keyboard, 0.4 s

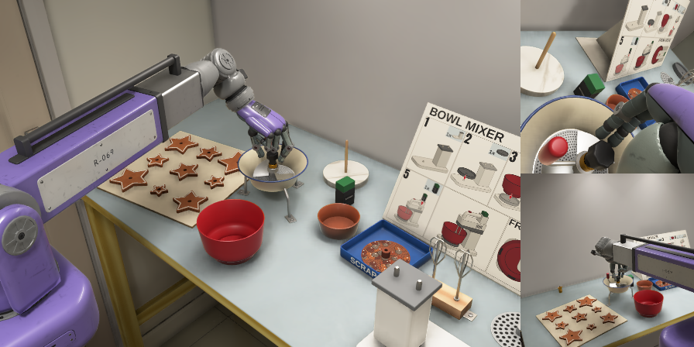R -11 695 1119, 0 100 0, 93 0 -38, 34, tips 11 23 121, 24 70 123, 7 72 123, -8 29 68, -17 31 59. Base. Camera 1683, -3 56 83, 100 5 0

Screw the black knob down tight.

> a1 r39 w1 i1 e3 l1 z32 thumb 1 -12 1 index 0 13 1 middle 0 14 0 ring 0 1 4 little 0 1 8
